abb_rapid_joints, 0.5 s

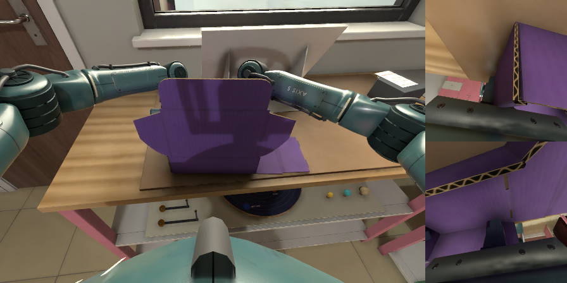R joints 77 21 -80 75 -77 104 59, 438 -76 37, -47 9 -88, -6 -100 -7, 0. L joints 88 15 -104 59 123 -106 -136, 445 107 37, -64 1 -77, -1 -100 0, 9. Torso joints 261. Base. Head 0 46. Camera 109 1 431, 70 0 -72, 0 -100 0
T_ROB_R: MoveAbsJ [76.9,21.2,-79.8,75.4,-76.9,103.8,59.3], vmax, fine, tool0;
T_ROB_R: g_MoveTo 0.0;
T_ROB_L: MoveAbsJ [88.3,15.4,-103.9,59.5,123.1,-106.5,-136.2], vmax, fine, tool0;
T_ROB_L: g_MoveTo 8.9;
Set_torso [261.4];
Set_base [0.0,0.0,0.0];
Set_head [0.1,45.7];

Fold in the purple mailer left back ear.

T_ROB_R: MoveAbsJ [76.9,21.6,-80.3,77.5,-76.1,102.8,61.0], vmax, fine, tool0;
T_ROB_R: g_MoveTo 0.4;
T_ROB_L: MoveAbsJ [87.1,14.4,-104.2,57.1,123.9,-108.0,-137.2], vmax, fine, tool0;
T_ROB_L: g_MoveTo 4.3;
Set_base [0.1,-0.1,0.0];
Set_head [0.3,45.6];
